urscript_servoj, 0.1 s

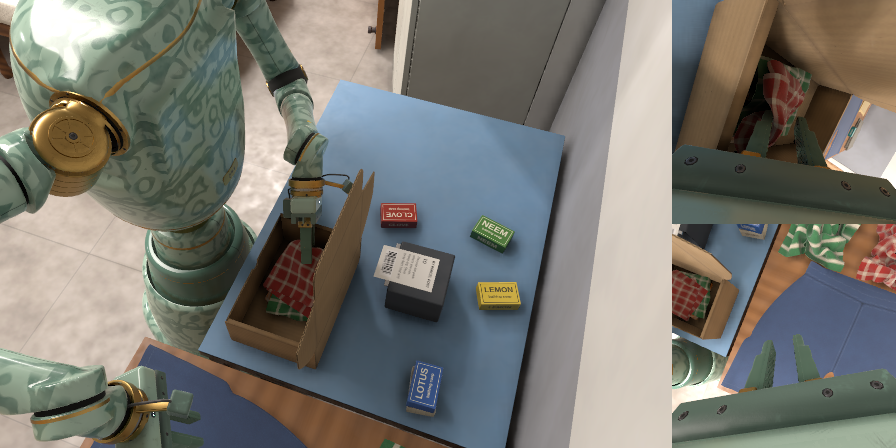R joints 62 113 -66 117 129 -65 -16, 343 -489 262, 35 23 -91, 57 -82 1, 24. L joints 19 15 -55 116 49 -78 98, 343 -79 79, 25 -66 -71, 16 -69 70, 28. Torso joints 348. Base. Camera 598 -623 1063, -19 53 -83, 94 34 0
servoj([1.0897, 1.9696, -1.1562, 2.0490, 2.2491, -1.1337, -0.2812]) # right
rq_move(200) # right
servoj([0.3402, 0.2563, -0.9515, 2.0236, 0.8543, -1.3624, 1.7131]) # left
rq_move(190) # left
set_torso([0.348])
set_base([0.000, 0.000, 0.0000])

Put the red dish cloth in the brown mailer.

servoj([0.3406, 0.2574, -0.9510, 2.0253, 0.8567, -1.3634, 1.7136]) # left
set_base([0.000, 0.000, 0.0001])
